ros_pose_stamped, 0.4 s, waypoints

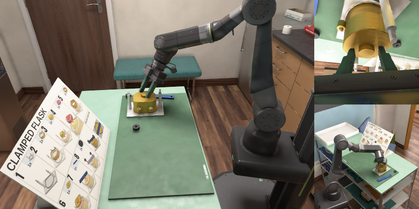R 589 -8 102, 40 38 -83, -69 73 0, 46. Base. Camera 353 864 652, 17 -81 -56, -98 -19 -2
pose: {position: {x: 0.5893, y: -0.0085, z: 0.1022}, orientation: {x: -0.355, y: 0.889, z: 0.107, w: 0.269}}
gripper: {position: 0.0460}
base: {forward: 0.0000, left: 0.0000, turn_left: 0.000}

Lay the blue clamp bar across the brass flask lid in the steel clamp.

pose: {position: {x: 0.5644, y: -0.0472, z: 0.1378}, orientation: {x: -0.253, y: 0.921, z: 0.077, w: 0.285}}
gripper: {position: 0.0499}
base: {forward: 0.0001, left: 0.0002, turn_left: 0.000}
